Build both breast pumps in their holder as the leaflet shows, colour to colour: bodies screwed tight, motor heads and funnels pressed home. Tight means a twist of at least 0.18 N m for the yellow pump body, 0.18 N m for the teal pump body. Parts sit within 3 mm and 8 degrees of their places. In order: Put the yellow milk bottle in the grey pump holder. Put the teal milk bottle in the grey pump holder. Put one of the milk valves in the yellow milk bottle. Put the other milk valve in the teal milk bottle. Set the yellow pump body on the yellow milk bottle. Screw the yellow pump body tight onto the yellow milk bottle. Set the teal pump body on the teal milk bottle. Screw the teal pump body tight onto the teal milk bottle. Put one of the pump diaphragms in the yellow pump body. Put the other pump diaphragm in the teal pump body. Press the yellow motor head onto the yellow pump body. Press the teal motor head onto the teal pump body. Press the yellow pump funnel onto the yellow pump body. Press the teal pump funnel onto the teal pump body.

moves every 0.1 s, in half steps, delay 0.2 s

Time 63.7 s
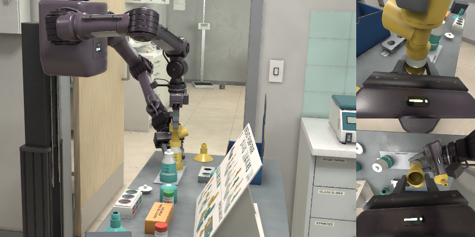C512 R500607707500600500503500600056e472511645 L502637704530544415406500467049e457568824

hold
R499498499500498500500
R499494499500486500500
R499490499500466500500
R497492500500436500500
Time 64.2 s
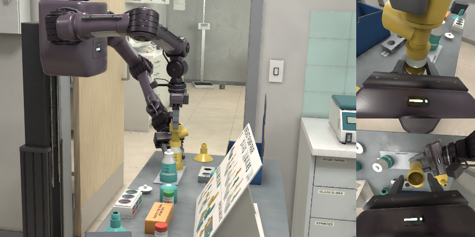C512 R500607707500600500501500600063e472511645 L502637704530544415406500467049e457568824

R497496500500410500500e501478510
R497500497500398500500
R499498499500396500500e500468514
R497498500500398500500
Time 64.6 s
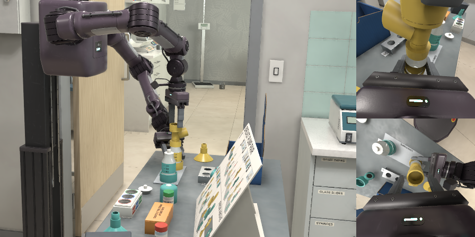C512 R500606707500600500448500586063e472507646 L502637704530544415406500467049e457568824

R499498499500398500500
R497500497500396500500e498474516
R497500497500396500500
R497498500500398500500
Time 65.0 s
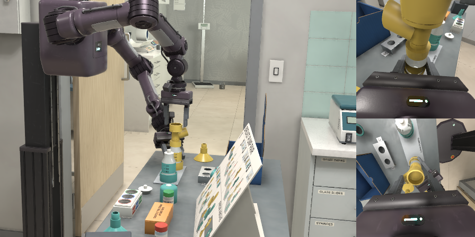C512 R501606707500600500403500523063e472501649 L502637704530544415406500467049e457568824

R499498499501398499500e497470520
R499498499500396500500
R499498499499396499500
R497498500500398500500
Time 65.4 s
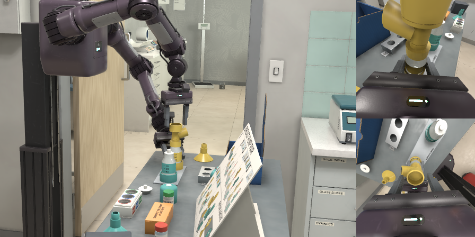C512 R501606707500600500416500446063e471494653 L502637704530544415406500467049e457568824

R496498499500398500500e498490510
R496500499500396500500e500500500
R497500497500396500500e500500503
R499498499500396500500e500502500
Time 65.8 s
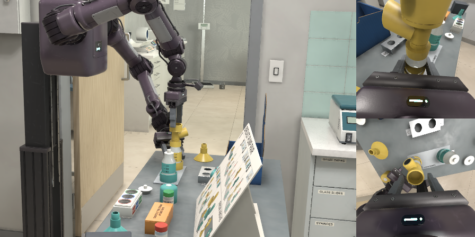C512 R500606707500600500479500402063e470490656 L502637704530544415406500467049e457568824

R497498500500398500500e501506496
R497500497500398500500e501502501
R497500497500396500500e501502501
R497498500500396500500e501502501
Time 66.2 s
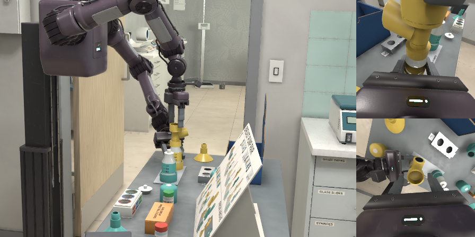C512 R500606707500600500556500417063e470490656 L502637704530544415406500467049e457568824

R497498500500398500500e501502501
R499498499500398500500e501504501
R497500497500396500500e500498506
R497500497500396500500e501502501
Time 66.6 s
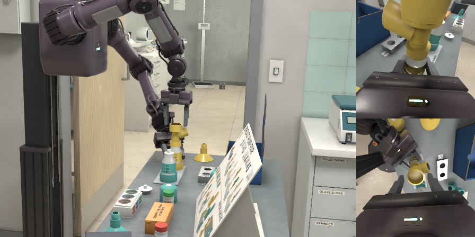C512 R500606707500600500598500482063e470489656 L502637704530544415406500467049e457568824

R497500500500402500500
R499502499500426500500
R499506499500452500500
R497506500500478500500
